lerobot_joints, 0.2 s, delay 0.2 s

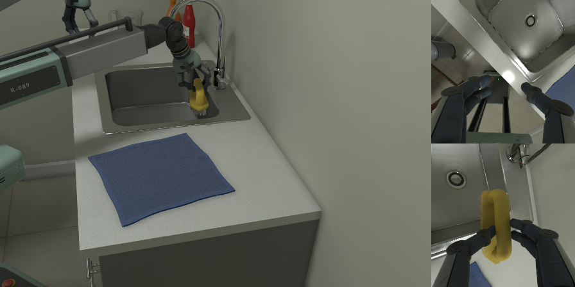R joints 23 96 213 1 -69 28, 733 -460 1030, 43 -17 -89, 53 -75 40, 20, tips 0 -18 145, 12 19 146, -12 19 146. L joints -27 112 231 0 -112 116, 591 -100 1175, 0 0 -100, 0 -100 0, 50, tips 0 40 146, 12 -28 147, -12 -28 147. Torso joints 668. Camera -466 -1162 1717, 74 39 -55, 49 -87 5
{"right_j1.pos": 23.3, "right_j2.pos": 96.4, "right_j3.pos": 212.9, "right_j4.pos": 1.0, "right_j5.pos": -69.0, "right_j6.pos": 28.0, "right_grip.pos": 16, "right_thumb_x.pos": 0.0, "right_thumb_y.pos": -18.2, "right_thumb_z.pos": 145.1, "right_index_x.pos": 11.5, "right_index_y.pos": 18.6, "right_index_z.pos": 146.5, "right_middle_x.pos": -11.5, "right_middle_y.pos": 19.1, "right_middle_z.pos": 146.5, "left_j1.pos": -26.5, "left_j2.pos": 111.9, "left_j3.pos": 230.6, "left_j4.pos": -0.1, "left_j5.pos": -111.8, "left_j6.pos": 116.5, "left_grip.pos": 40, "left_thumb_x.pos": 0.0, "left_thumb_y.pos": 39.8, "left_thumb_z.pos": 146.1, "left_index_x.pos": 11.5, "left_index_y.pos": -27.6, "left_index_z.pos": 147.0, "left_middle_x.pos": -11.5, "left_middle_y.pos": -27.6, "left_middle_z.pos": 147.0, "t1.pos": 667.8}

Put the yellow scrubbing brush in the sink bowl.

{"right_j1.pos": 14.4, "right_j2.pos": 94.7, "right_j3.pos": 199.4, "right_j4.pos": 1.9, "right_j5.pos": -66.7, "right_j6.pos": 26.7, "right_grip.pos": 4, "right_thumb_x.pos": 0.0, "right_thumb_y.pos": -8.2, "right_thumb_z.pos": 141.2, "right_index_x.pos": 11.5, "right_index_y.pos": 11.2, "right_index_z.pos": 144.3, "right_middle_x.pos": -11.5, "right_middle_y.pos": 10.7, "right_middle_z.pos": 144.0, "left_j1.pos": -26.5, "left_j2.pos": 111.9, "left_j3.pos": 230.5, "left_j4.pos": -0.1, "left_j5.pos": -111.8, "left_j6.pos": 116.5, "left_grip.pos": 24, "left_thumb_x.pos": 0.0, "left_thumb_y.pos": 25.4, "left_thumb_z.pos": 143.7, "left_index_x.pos": 11.5, "left_index_y.pos": -18.1, "left_index_z.pos": 145.0, "left_middle_x.pos": -11.5, "left_middle_y.pos": -18.1, "left_middle_z.pos": 145.0, "t1.pos": 667.8}
